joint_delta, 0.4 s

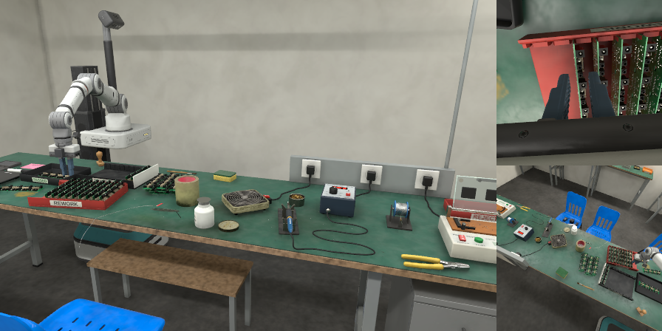R joints 69 63 51 0 65 9, 322 -680 89, 0 -1 -100, 98 21 0, 20. Torso joints 466. Base. Camera 1507 -1795 569, -30 91 -30, 95 32 0

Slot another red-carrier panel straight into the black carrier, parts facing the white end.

R501512499503491496500 B500500500
